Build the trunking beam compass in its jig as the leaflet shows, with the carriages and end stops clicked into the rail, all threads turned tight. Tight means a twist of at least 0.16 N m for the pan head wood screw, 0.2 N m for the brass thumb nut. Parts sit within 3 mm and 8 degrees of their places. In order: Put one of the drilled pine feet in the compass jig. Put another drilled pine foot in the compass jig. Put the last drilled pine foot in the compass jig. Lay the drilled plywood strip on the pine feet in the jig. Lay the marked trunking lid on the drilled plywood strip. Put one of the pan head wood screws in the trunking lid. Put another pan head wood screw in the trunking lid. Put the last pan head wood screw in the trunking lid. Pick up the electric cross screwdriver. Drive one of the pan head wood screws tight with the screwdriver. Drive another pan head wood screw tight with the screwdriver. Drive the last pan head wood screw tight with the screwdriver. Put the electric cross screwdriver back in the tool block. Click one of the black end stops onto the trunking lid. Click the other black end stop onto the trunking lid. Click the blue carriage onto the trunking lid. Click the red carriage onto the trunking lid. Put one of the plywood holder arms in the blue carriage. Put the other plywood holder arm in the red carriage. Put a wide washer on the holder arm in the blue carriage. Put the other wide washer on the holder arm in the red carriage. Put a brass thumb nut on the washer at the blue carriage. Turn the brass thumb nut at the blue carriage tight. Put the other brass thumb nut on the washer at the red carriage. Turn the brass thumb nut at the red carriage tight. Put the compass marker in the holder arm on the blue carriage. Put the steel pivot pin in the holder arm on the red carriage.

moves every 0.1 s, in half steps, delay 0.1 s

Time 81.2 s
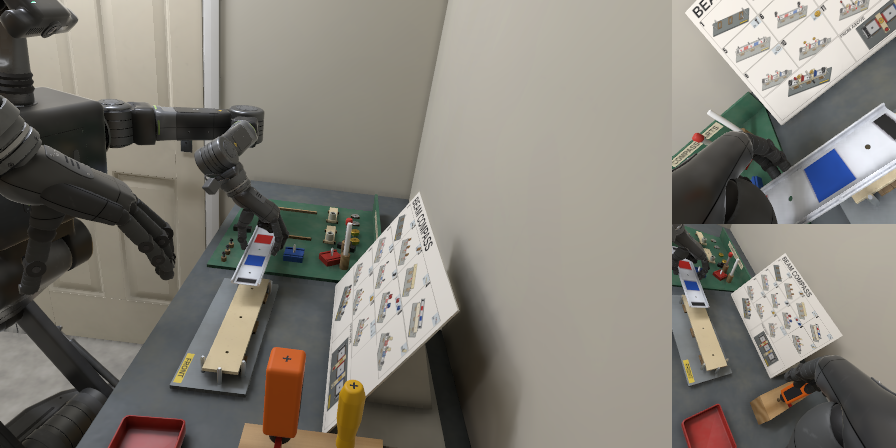C526 R445569350499600500584500554096t515488623i521606624m504606625r487607622l472604602e363563341 L470629473500600500400500506053t514489624i523420625m506420625r490457556l478458551e449580554

L498496386e536500382
L496498386e526502380
L496500388e518504384
L498496388e508500384
L496504398e500504394
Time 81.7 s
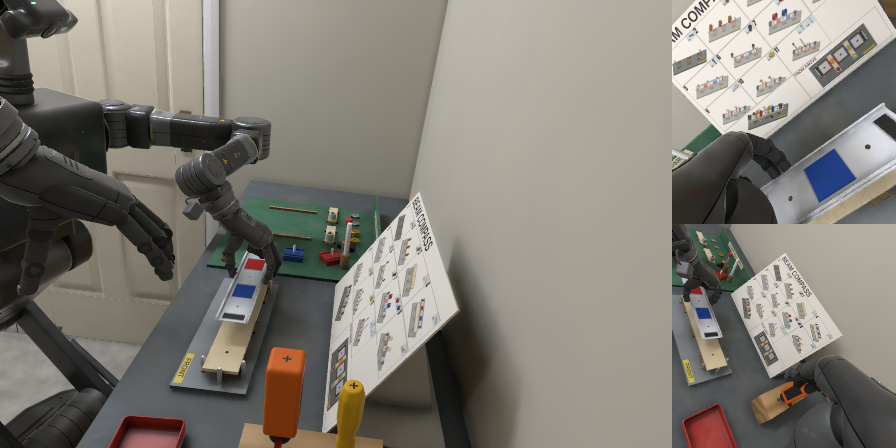C526 R445568350500600500584500554096t515488623i521606624m504606625r487607622l472604602e363562341 L469629446500600500400500506053t514489624i523420625m506420625r490457556l478458551e455580529

L498510414e494508412
L498522442e494514440
L498530472
L500526494
hold
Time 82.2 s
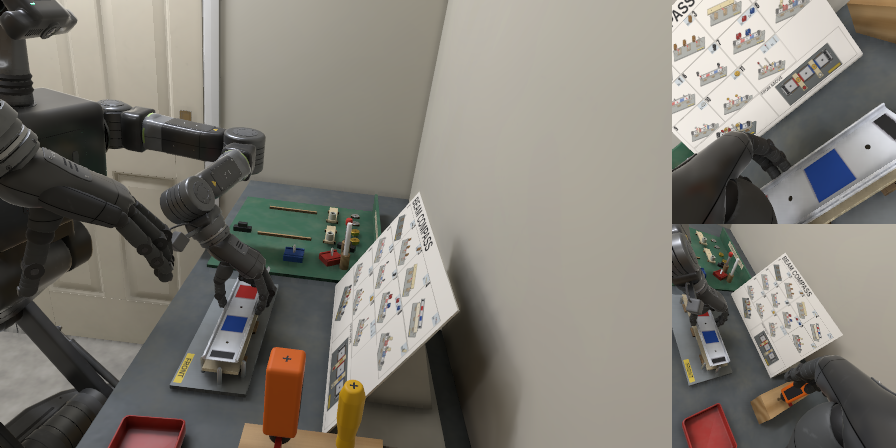C526 R445568350500600500584500554096t515488623i521606624m504606625r487607622l472604602e363562341 L469634429500600500400500506053t514489624i523420625m506420625r490457556l478458551e454583510

hold
L498498502
hold
hold
hold
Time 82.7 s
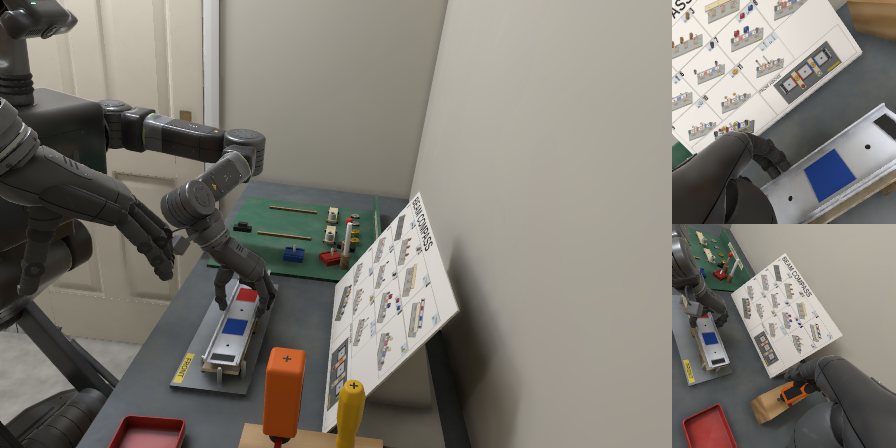C526 R445568350500600500584500554096t515488623i521606624m504606625r487607622l472604602e363562341 L469635429500600500400500506053t514489624i523420625m506420625r490457556l478458551e454584510

hold
hold
hold
L498496506
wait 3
L498498502
L498502502500498498500
L496506502498498498500
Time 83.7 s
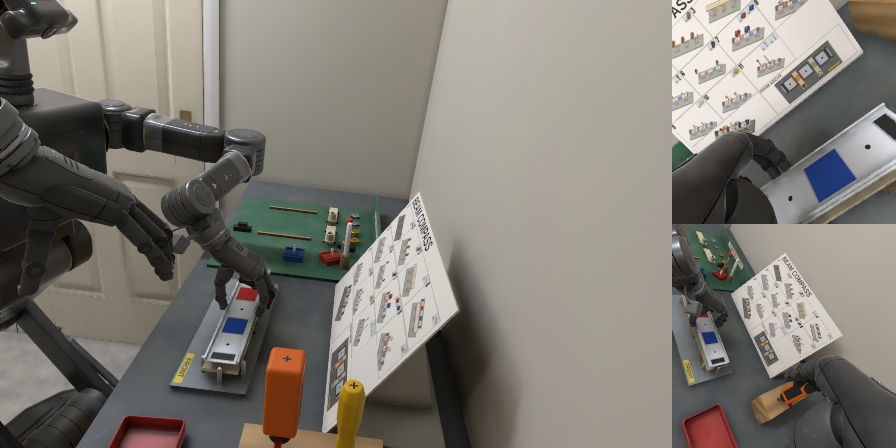C526 R445568350500600500584500554096t515488623i521606624m504606625r487607622l472604602e363562341 L469635430500600500400500506053t514489624i523420625m506420625r490457556l478458551e454584511

L496508502
L498508504
L500506502
L500506502
L498506502
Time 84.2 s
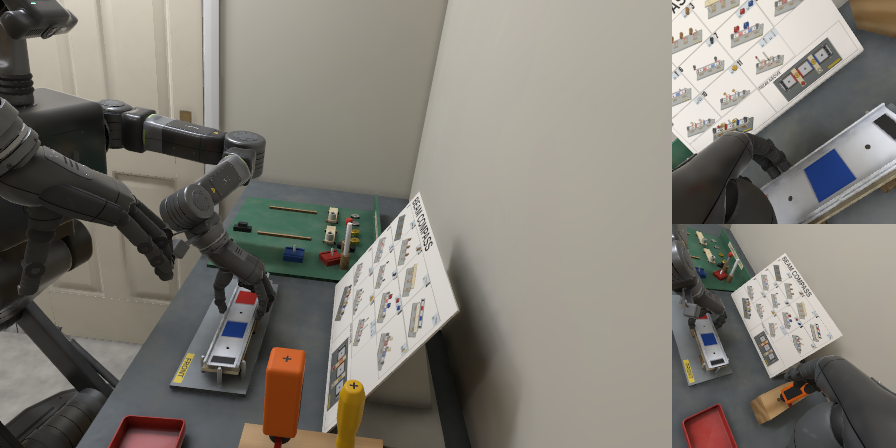C526 R445568350500600500584500554096t515488623i521606624m504606625r487607622l472604602e363562341 L469637430501600499400501505053t514489624i523420625m506420625r490457556l478458551e454585511

L498506502
L498506502
L498504502
L498502504
hold
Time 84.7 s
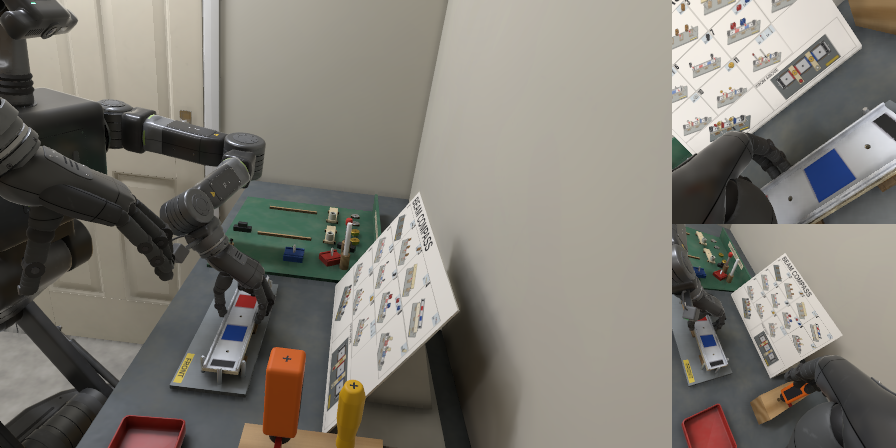C526 R445568350500600500584500554096t515488623i521606624m504606625r487607622l472604602e363562341 L469639430501600499400501505053t514489624i523420625m506420625r490457556l478458551e454586511

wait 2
L500502502t500489499i500505499m500506499
Lt500499500i500500501m500501500
Lt500501500i500499500m500499500
Lt500501500i500498500m500498500
L498500504t500501500i500498500m500498500
L498494504t500502500i500497500m500497500
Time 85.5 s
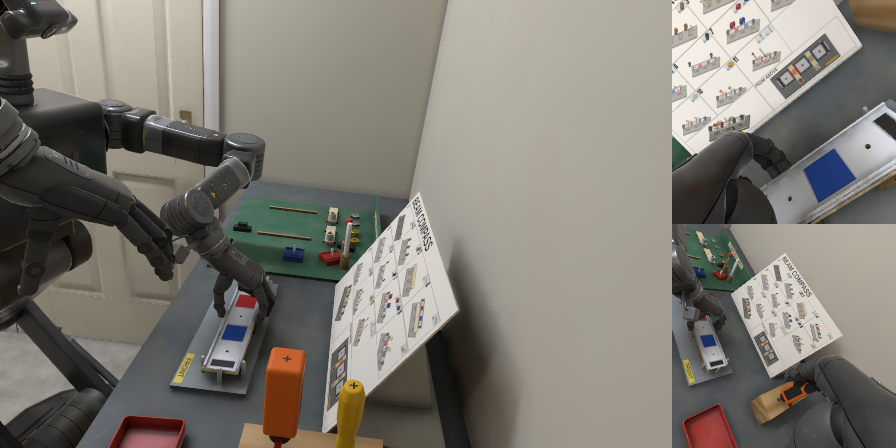C526 R445568350500600500584500554096t515488623i521606624m504606625r487607622l472604602e363562341 L469639430501600499400501505058t514491624i524418625m506418625r490457556l478458551e454586511

L498476504500502498500t501505500i500495500m500494500r500502503l500502502
L494460510500506498500t501503500m500495500r500501503l501503503
L480454536500520500500r500502506l501502505e506470546
L466460564500536500500
L454472586500548500500
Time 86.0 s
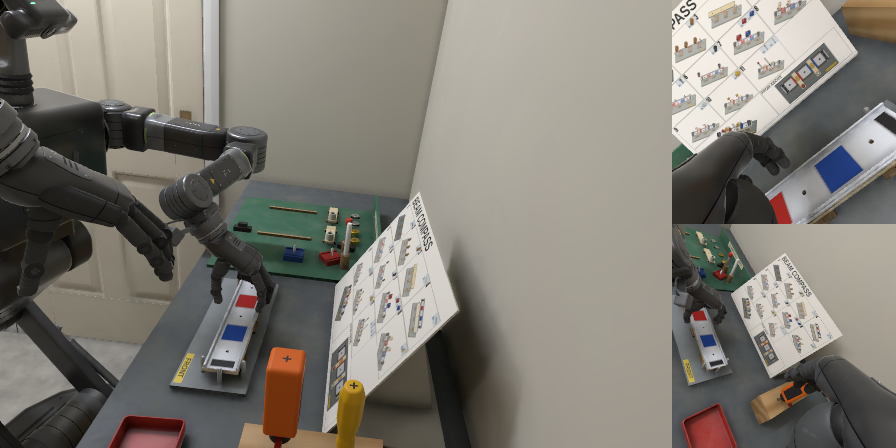C526 R445568350500600500584500554096t515488623i521606624m504606625r487607622l472604602e363562341 L466632434501600499401501515067t515495624i524413626m506412625r490459561l479461555e454583515

L448484594500552502500r500500502l500500502
L448490594500552502500r500500502
L448490596500554502500r500500502l500500502e468490636
L452492598502554502500r500500502
L460492600502554502500l500500502
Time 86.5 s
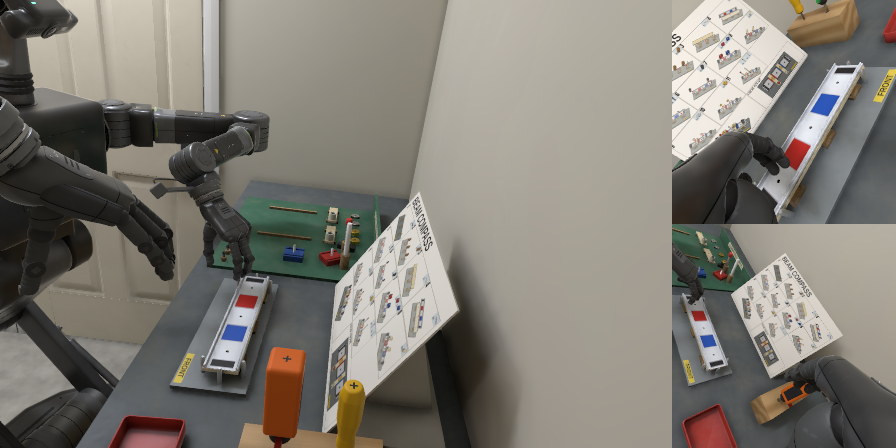C526 R445568350500600500584500554096t515488623i521606624m504606625r487607622l472604602e363563341 L453629460501600499421501561067t515495624i524413626m506412625r490459564l478461558e449580554

L480494600500554502500
L496498602500554502500r500501501
L496498608500552502500l501500500
L488498612500552500500
L484498610500550500500
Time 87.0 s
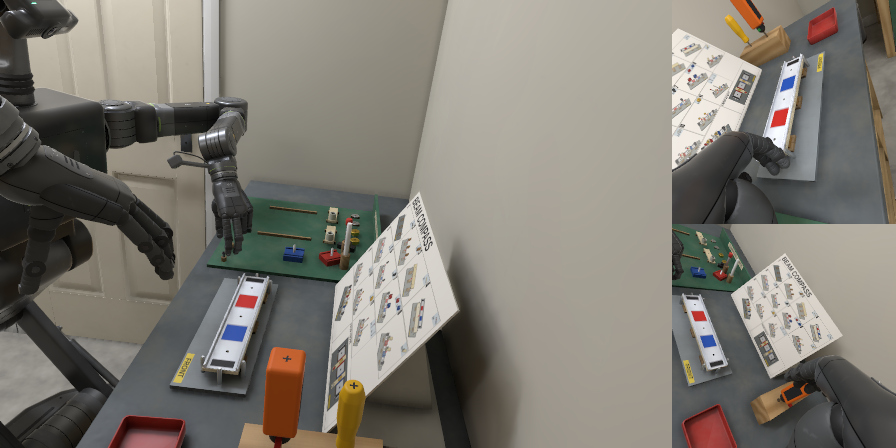C526 R445568350500600500584500554096t515488623i521606624m504606625r487607622l472604602e363562341 L450628484500600500452500588067t515495624i524413626m506412625r490460566l479461560e432579581

L486498602500548500500
L492500586500544502500
L496504572500536502500
L498510550502522502500
L500514532502512500500
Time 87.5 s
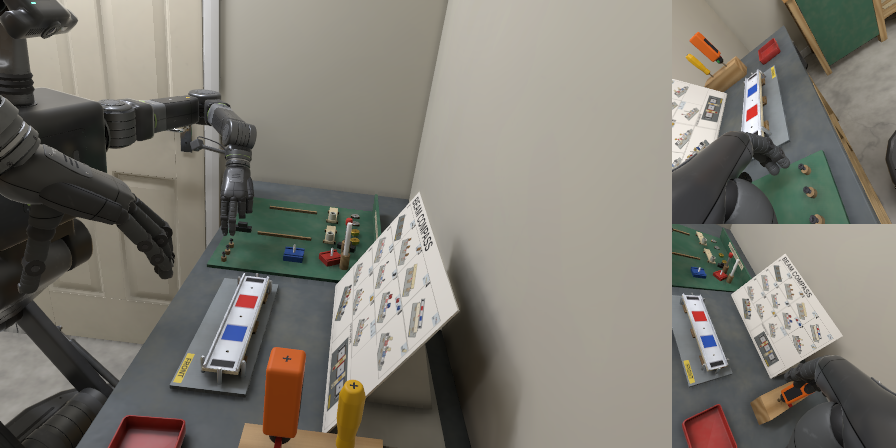C526 R445568350500600500584500554096t515488623i521606624m504606625r487607622l472604602e363562341 L447629506500600499488501599067t515495624i524413626m506412625r490460566l479461560e409579597

L500512514
hold
hold
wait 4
L500498498
hold
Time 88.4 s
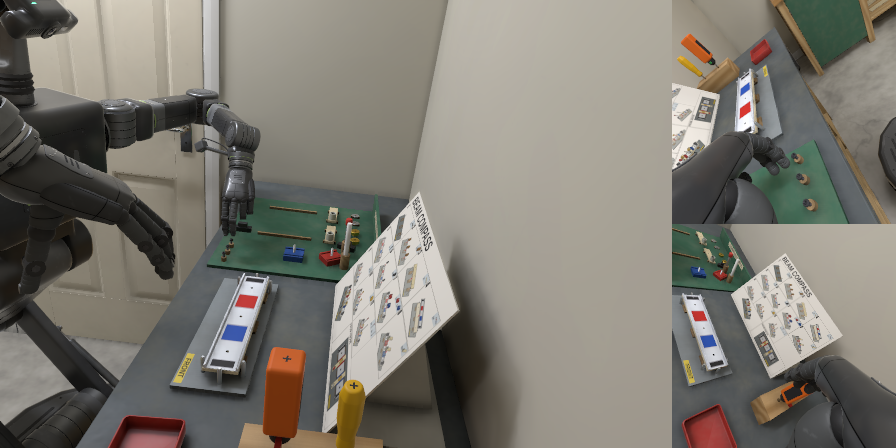C526 R445568350500600500584500554096t515488623i521606624m504606625r487607622l472604602e363562341 L448631509500600500491500600067t515495624i524413626m506412625r490460566l479461560e407579598

hold
hold
L498502500t500494500i500505500m500506500
L498506500t500488500i500511500m500511500
L498508500t500488500i500511500m500512500
L500508500t500489500i500512500m500512500
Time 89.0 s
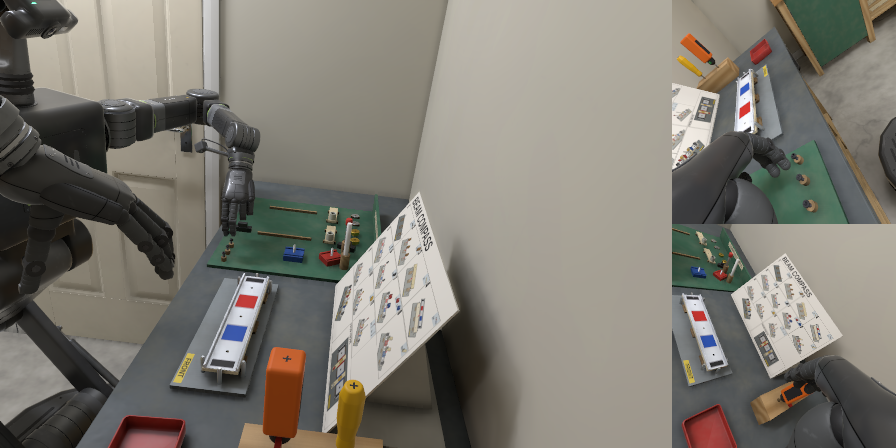C526 R445568350500600500584500554096t515488623i521606624m504606625r487607622l472604602e363562341 L448631508500600500491500600057t515490624i524418626m506417625r490460566l479461560e407579598

L500508500t500490500i500512500m500512500
L500508500t500491500i500511500m500511500
L498508500t500491500i500506500m500505500
L498506500t500499499
L498506500t500493498i500506498m500505498r500500499l500500499
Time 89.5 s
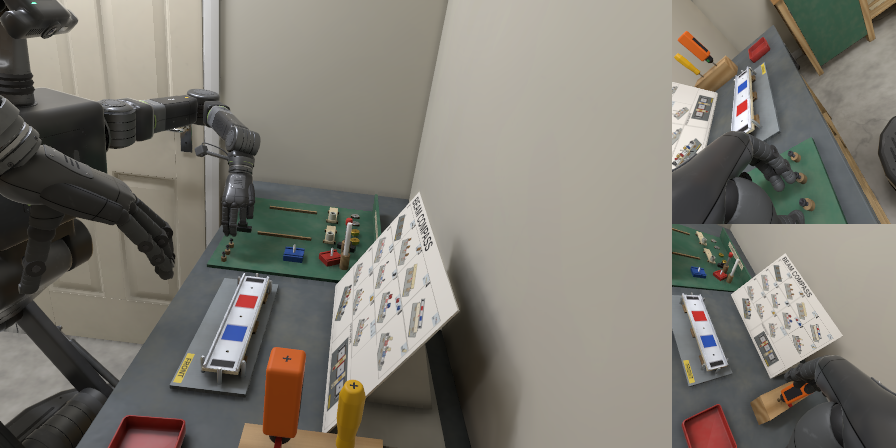C526 R445568350500600500584500554096t515488623i521606624m504606625r487607622l472604602e363562341 L448634508500600500491500600024t515474625i524435626m506435625r490460566l479461560e407580598

L500506502t500498500i500501500m500502500r500499500l500499500
L500508502t500494499i500503499m500503499r500500499l500500499
L500508500t501489497i499505498m500504498r500500497l500500498
L498508500t500501500i500499500m500499500r500500501l500500501
L498506500t500498500i500501500m500501500r500500501l501500500
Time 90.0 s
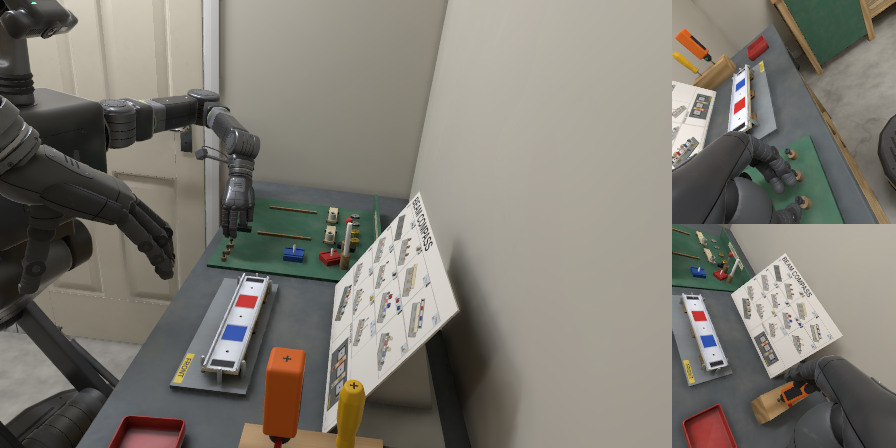C526 R445568350500600500584500554096t515488623i521606624m504606625r487607622l472604602e363562341 L448636509500600500491500600012t516466623i523439624m506438624r490460565l479461558e407580598

L498506500t499506503i501495502m500497502r500500502l500500502
L500508500
L500508500
L500508500
L498506500
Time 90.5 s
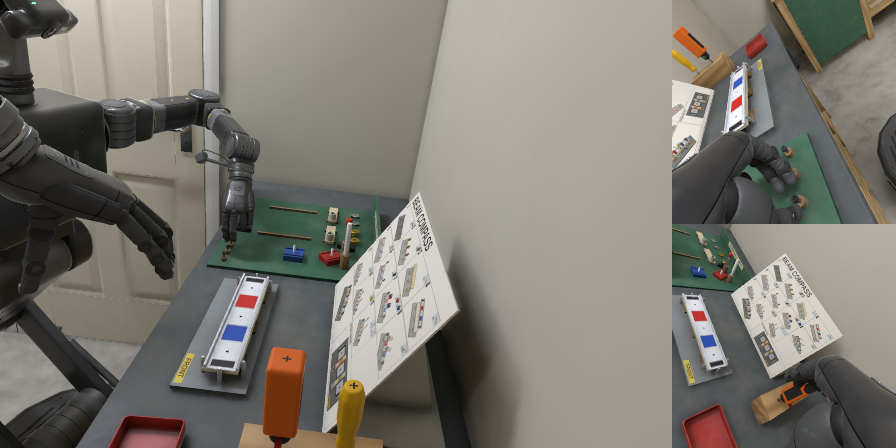C526 R445568350500600500584500554096t515488623i521606624m504606625r487607622l472604602e363562341 L448638509500600500491500600018t515470625i524436626m506437625r490460566l478461560e408580598

L498506500
L498506500
L500506500
L500504500
hold
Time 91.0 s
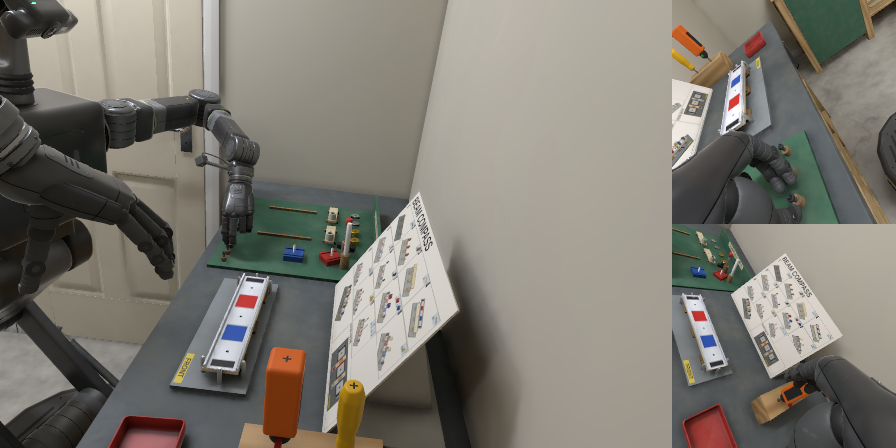C526 R445568350500600500584500554096t515488623i521606624m504606625r487607622l472604602e363562341 L448640509500600500491500600018t515470625i524436626m506437625r490460566l478461560e408580598

hold
hold
Lt500492500i500506500m500505500
hold
Lt500492500i500506500m500505500
Lt500493500i500506500m500505500
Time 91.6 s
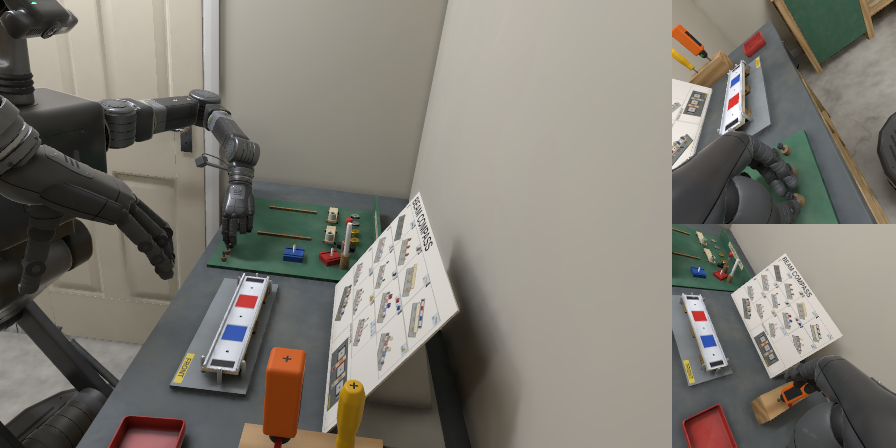C526 R445568350500600500584500554096t515488623i521606624m504606625r487607622l472604602e363562341 L448641508500600500491500600006t515463625i524442626m506441625r490460566l478461560e408580598

Lt500497500i500506500m500505500
Lt500499499i500507500m500505500
Lt500497498i499504499
L498498500t500493498i499502499m500501499r500500499l501500499
L498494500i499501498r500500498l501500498
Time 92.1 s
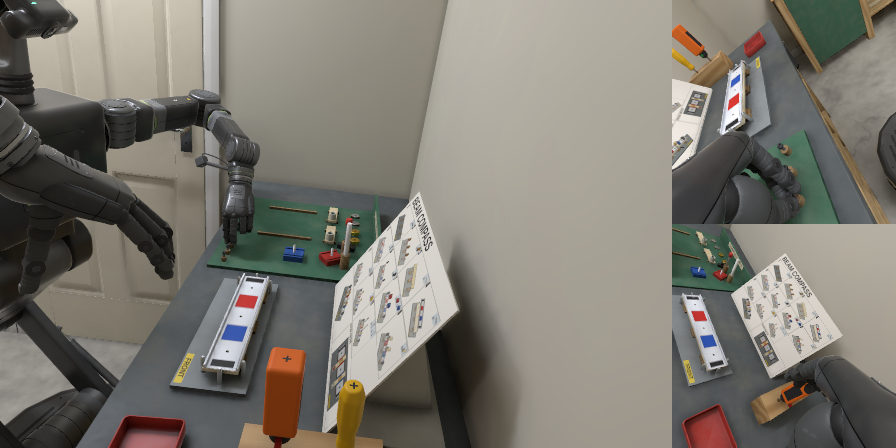C526 R445568350500600500584500554096t515488623i521606624m504606625r487607622l472604602e363562341 L448640508500600500491500600000t515462625i524448626m506446626r490460566l478461560e408580598

L500488500i500498500r500500497l501500497
L500484500
L500480500
L498472500
L498458500
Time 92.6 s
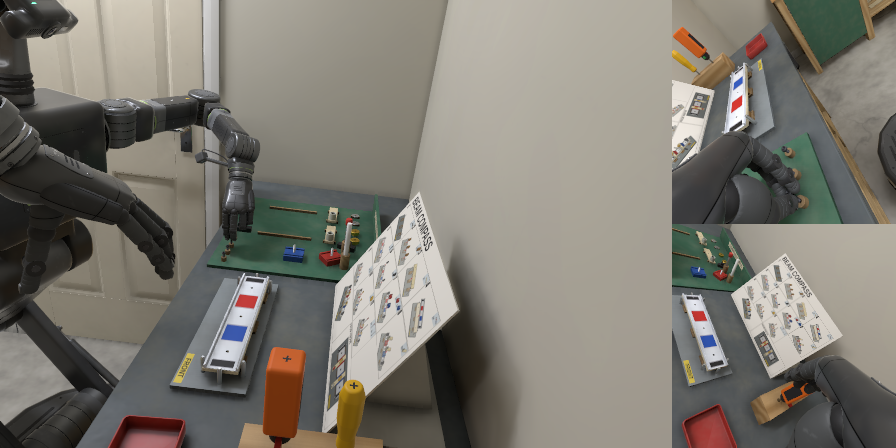C526 R445568350500600500584500554096t515488623i521606624m504606625r487607622l472604602e363562341 L448637508500600500491500600000t515459625i524446626m506444626r490460563l479461557e408580598

L502450484500502500500
L510448454500504500500e550492476
L516458422e580490456
L520476402500504500500i499502499r500499499l500499499e594490442
L520492392e598496430
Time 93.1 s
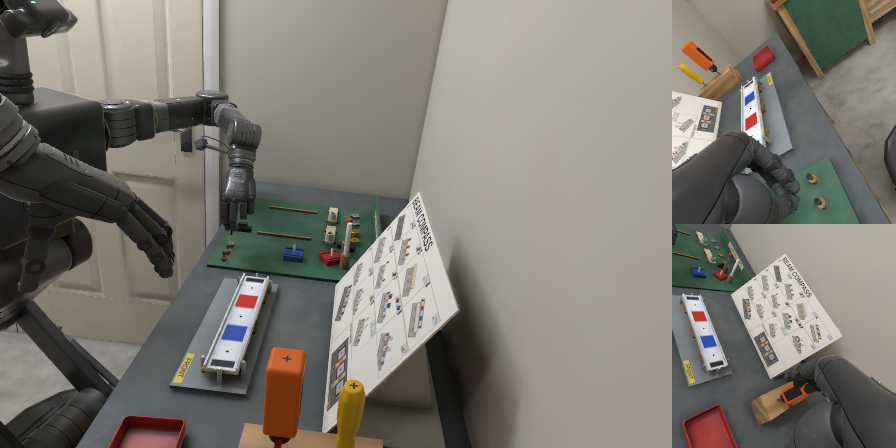C526 R445568351500600500584500554096t515488623i521606624m504606625r487607622l472604602e363562341 L450626498500600500493500600000t515459625i524446626m506444626r490460563l479461557e416578593

L520498392500504500500e594496420
L518500392500504500500e588496412
L518498394498504500500e576496412
L518498392498504498500e570498404
L520496392498504498500e562498400
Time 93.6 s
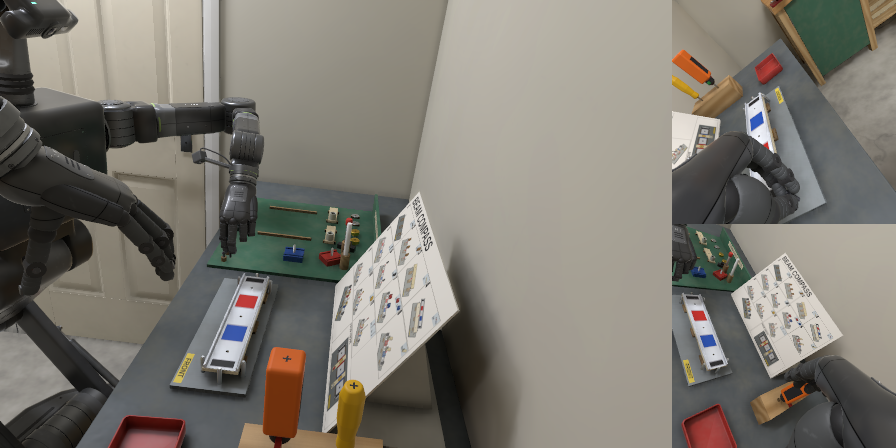C526 R445568350500600500584500554096t515488623i521606624m504606625r487607622l472604602e363562341 L455626470499600500497500600000t515459625i524446626m506444626r490459562l479460556e439577572

L520498394498504498500e552498402
L520498394498504500500e546498394
L520498394498504498500
L518498396500504498500
L518498394500504498500
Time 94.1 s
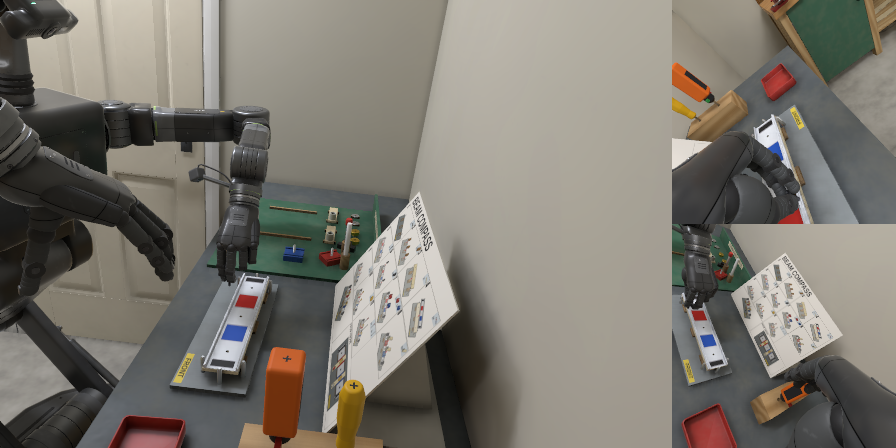C526 R445568350500600500584500554096t515488623i521606624m504606625r487607622l472604602e363562341 L460626441500600500500500600000t515459625i524446626m506444626r490459562l479460556e452577546

L520496394498504500500
L520498398498504500500e506502394
L520500400498504498500
L518504410498504498500
L514514426
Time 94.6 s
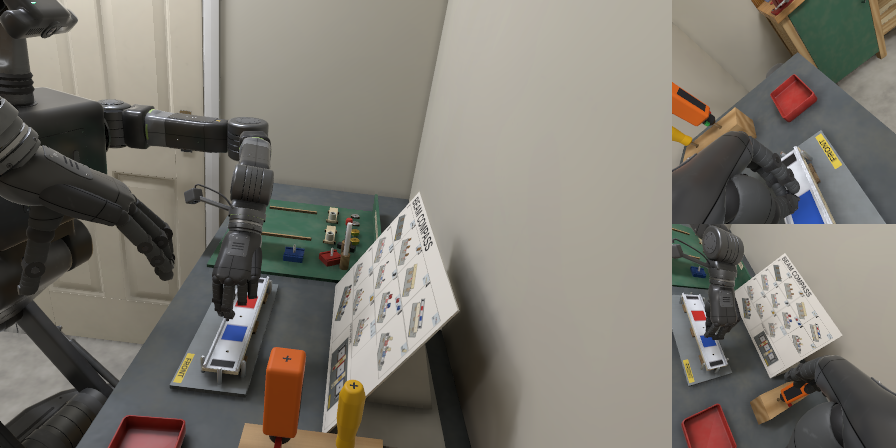C526 R445568350500600500584500554096t515488623i521606624m504606625r487607622l472604602e363562341 L465626414499600500504500600000t515459625i524446626m506444626r490459562l479460556e455577517

L512522452498502498500
L506528478
L502524498
L500512504
hold
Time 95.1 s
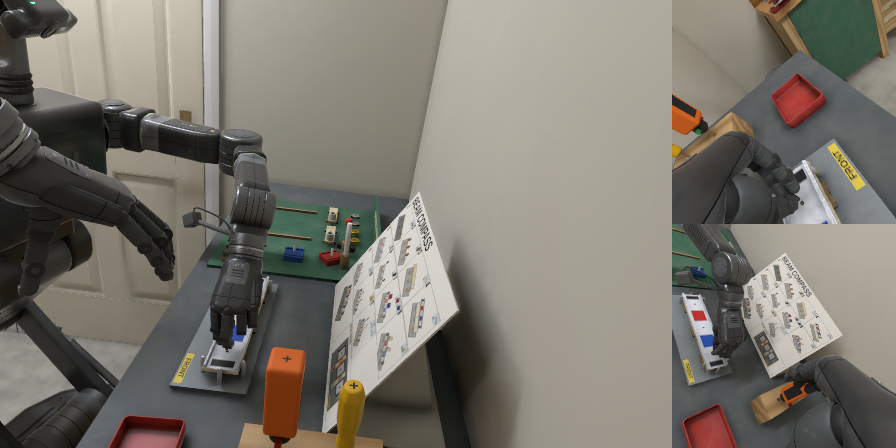C526 R445568350500600500584500554096t515488623i521606624m504606625r487607622l472604602e363562341 L467632405500600500506500600000t515459625i524446626m506444626r490459562l479460556e453582505

L498498502
hold
hold
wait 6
L498496504
hold
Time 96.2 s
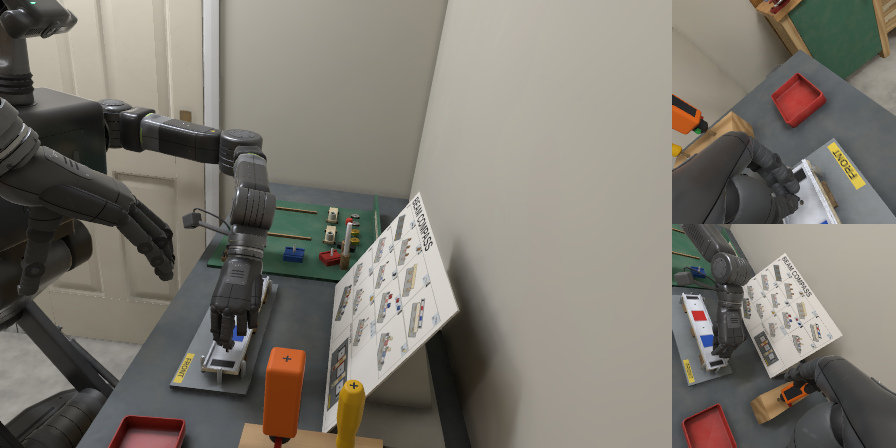C526 R445568350500600500584500554096t515488623i521606624m504606625r487607622l472604602e363562341 L467632405500600500506500600000t515459625i524446626m506444626r490459562l479460556e453582505

hold
hold
L500500506496500504500
L502502512488500508500
L502504514486500510500
L502506510490500506500
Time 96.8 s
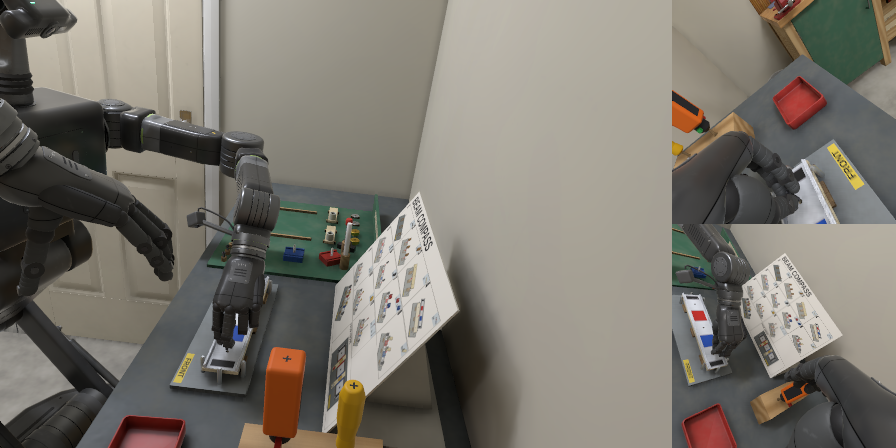C526 R445568350500600500584500554096t515488623i521606624m504606625r487607622l472604602e363562341 L467633406496600494505506600000t515459625i524446626m506444626r490459562l479460556e453586509

L498506502
L498506500
L498504502
L500506504e500496498
L500496504e500500498
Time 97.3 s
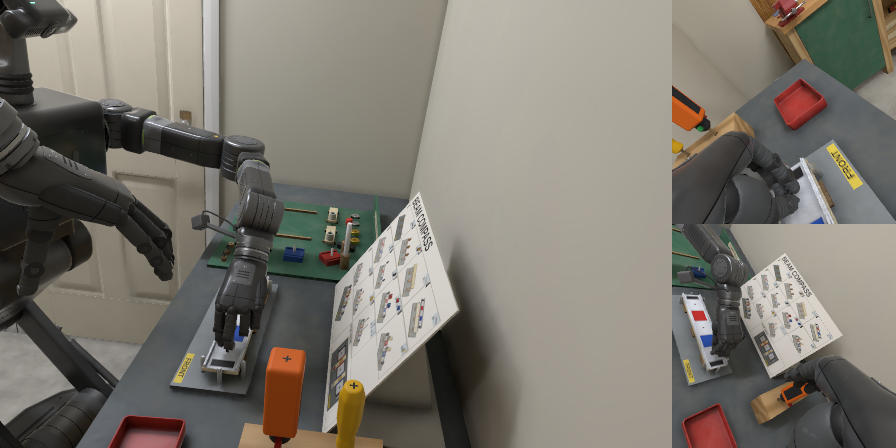C526 R445568350500600500584500554096t515488623i521606624m504606625r487607622l472604602e363562341 L467634406495600492506508599000t515459625i524446626m506444626r490459562l479460556e453587509

L500492502
hold
hold
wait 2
L498490504
L498484504
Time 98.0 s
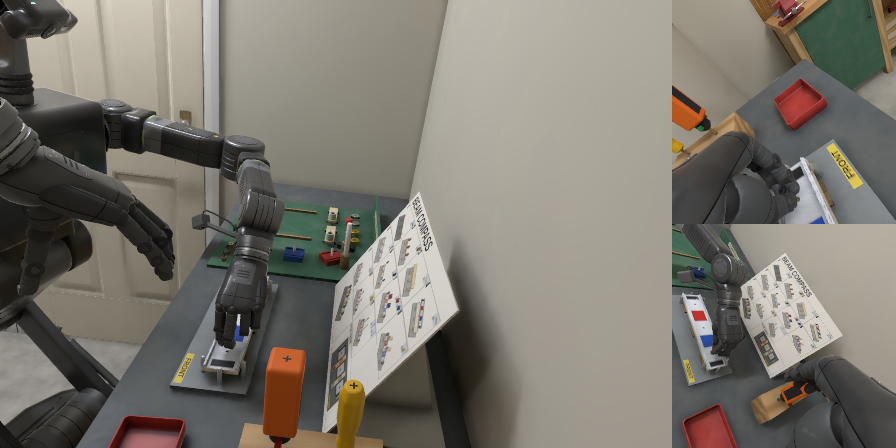C526 R445568350500600500584500554096t515488623i521606624m504606625r487607622l472604602e363562341 L467634406495600492506508600000t515457624i523447626m506445625r490459562l479460556e453587509

hold
L500494502
L500496502
hold
hold
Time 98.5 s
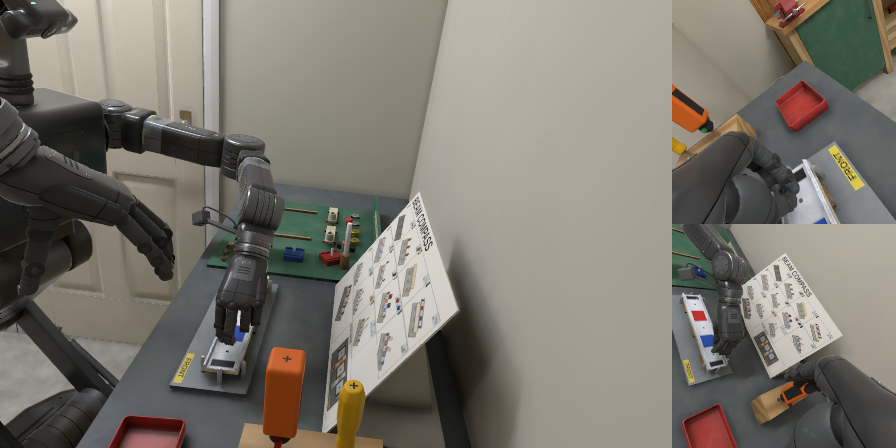C526 R445568350500600500584500554096t515488623i521606624m504606625r487607622l472604602e363562341 L467632406495600492506508600000t515457624i523447626m506445625r490459562l479460556e453586509

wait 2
L498500504500486500500
L496502504500472500500
L496504504500466500500
L494502504500466500500
L496502504500466498500
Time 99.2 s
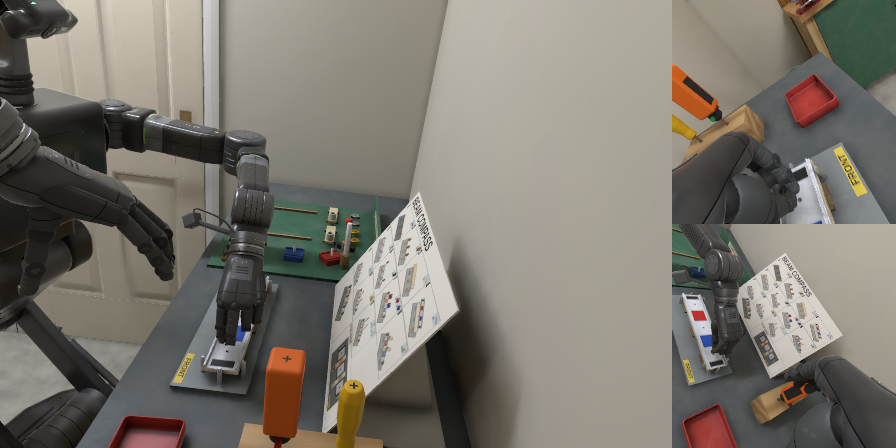C526 R445568350500600500584500554096t515488623i521606624m504606625r487607622l472604602e363562341 L467633406496600492490508599000t515457624i523447626m506445625r490459562l479460556e454584511

L496502504500466498500
L496504504498466500500e500478498
L496504504500468500500
L496500502500478500500
hold
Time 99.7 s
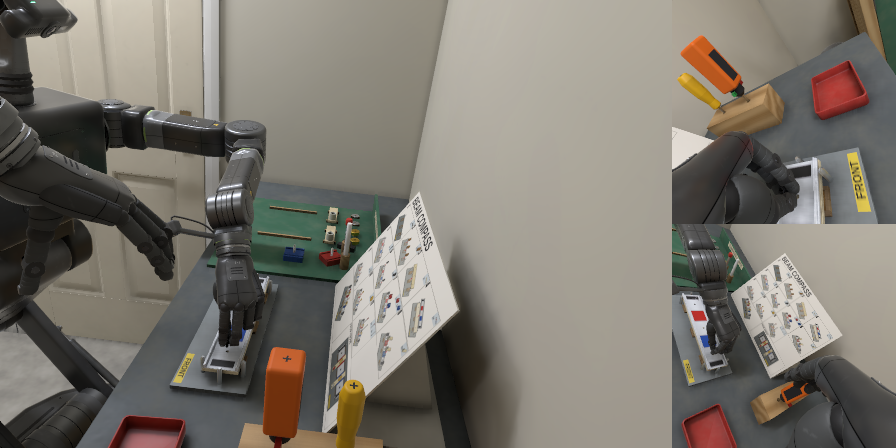C526 R445568350500600500584500554096t515488623i521606624m504606625r487607622l472604602e363562341 L466634407499600491460508591000t515457624i523447626m506445625r490459562l479460556e454578512

L500498502
hold
hold
hold
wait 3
L496500502508500494500
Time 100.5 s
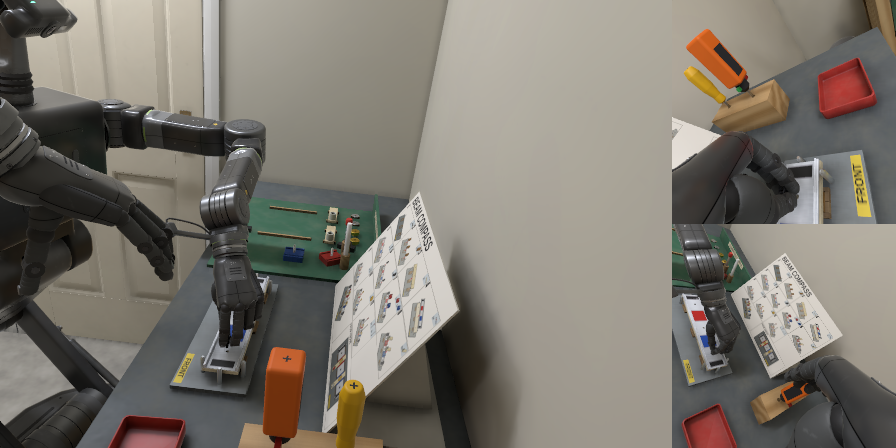C526 R445568350500600500584500554096t515488623i521606624m504606625r487607622l472604602e363562341 L466634407499600491458508590000t515457624i523447626m506445625r490459562l479460556e454579512

L494500500514500488500
L494500496518500484500
L496500496516500484500
L496500498510500490500
hold
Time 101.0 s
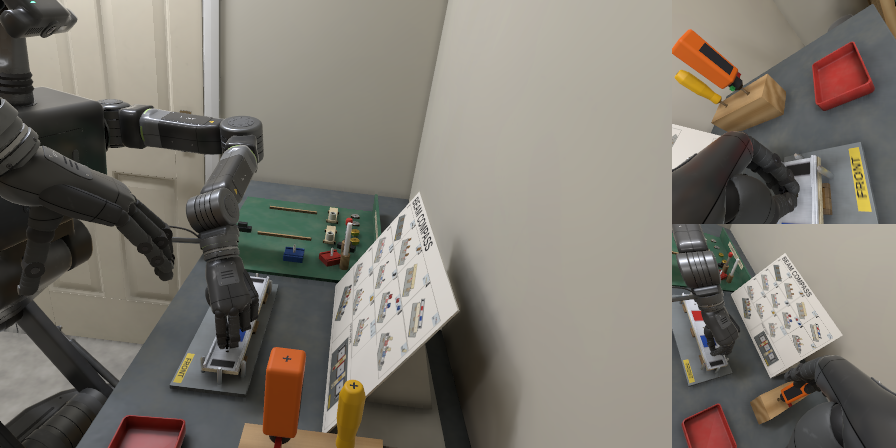C526 R445568350500600500584500554096t515488623i521606624m504606625r487607622l472604602e363562341 L466635406509600502458502591000t515457624i523447626m506445625r490459562l479460556e453575506

hold
hold
hold
hold
hold
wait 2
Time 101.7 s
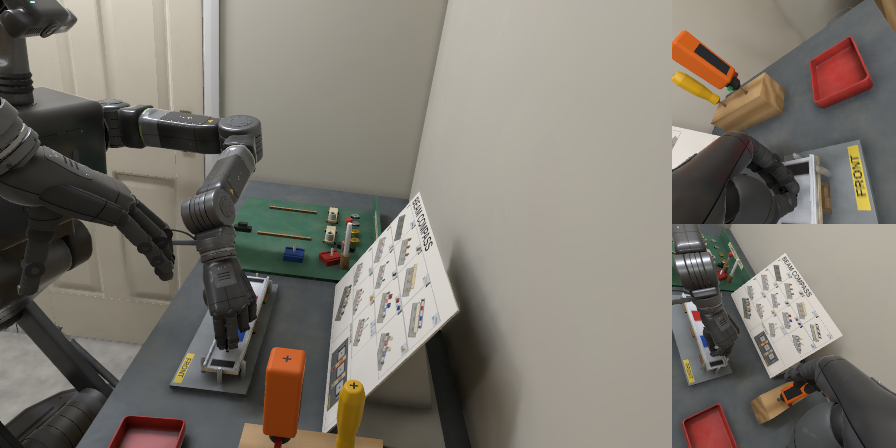C526 R445568350500600500584500554096t515488623i521606624m504606625r487607622l472604602e363562341 L466635406510599503458501591000t515457624i523447626m506445625r490459562l479460556e453575505

L500498504
L500500504
L500502504
hold
L498502502
hold
L498502502
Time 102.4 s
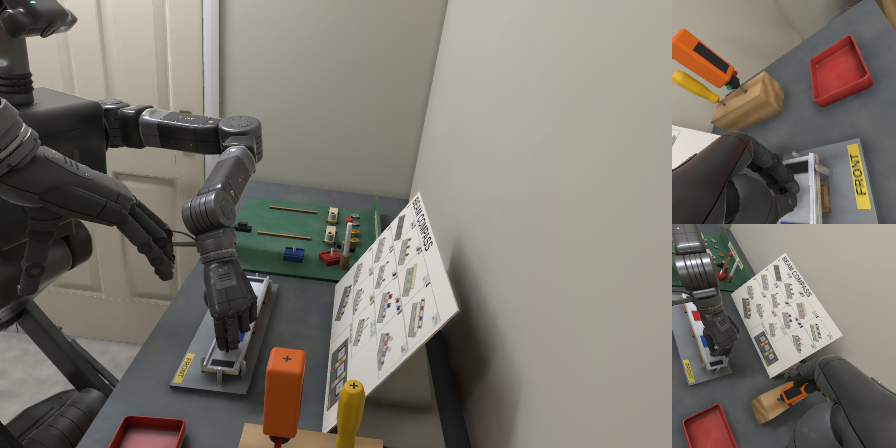C526 R445568350500600500584500554096t515488623i521606624m504606625r487607622l472604602e363562341 L466636406510599503458501591000t515457624i523447626m506445625r490459562l479460556e453575505

hold
hold
L498500502
L498502502
L498504504
hold
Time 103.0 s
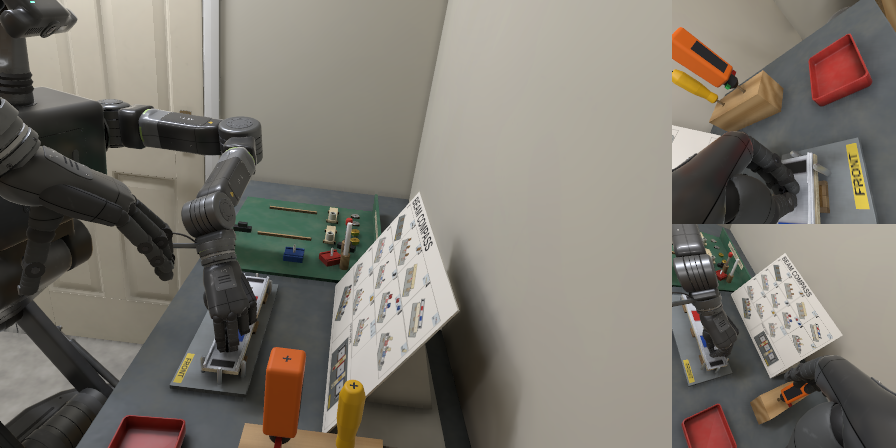C526 R445568350500600500584500554096t515488623i521606624m504606625r487607622l472604602e363562341 L466637406510599503458501591000t515457624i523447626m506445625r490459562l479460556e453576505

L498498502
hold
hold
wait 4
Lt500501500i500499500m500499500r500500501l500500501
Lt500507500i501495500m500496500r500500502l500500502
